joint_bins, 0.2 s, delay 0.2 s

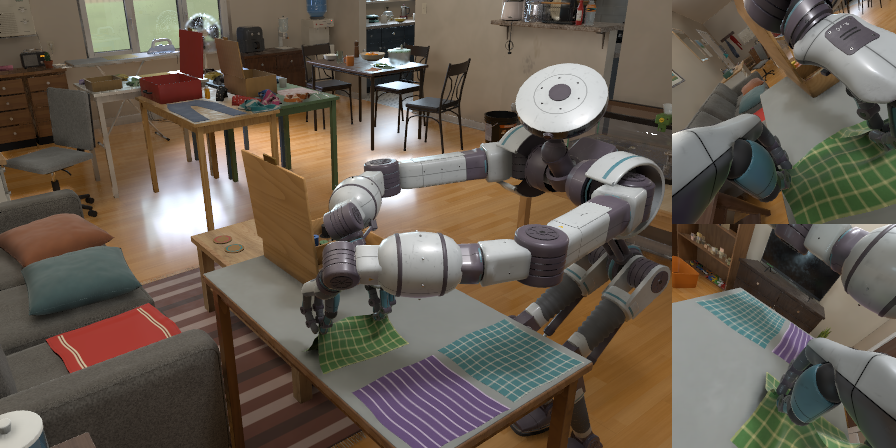R joints 122 21 -82 75 113 -70 -52, 806 89 78, 0 0 -100, -20 98 0, 0, tips 22 53 151, 29 71 154, 6 70 153. L joints 127 24 -88 47 120 -71 -61, 978 119 94, 1 1 -100, -20 98 1, 0, tips 21 -53 151, 30 -70 154, 6 -68 152. Torso joints 263. Base. Camera 1440 1294 915, -36 -84 -40, -91 41 -3

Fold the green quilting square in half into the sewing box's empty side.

131 128 130 127 130 125 129 0 128 128 128 128 128 128 128 128 128 131 127 130 127 127 124 130 0 128 128 128 128 128 128 128 128 128 128 128 128 128
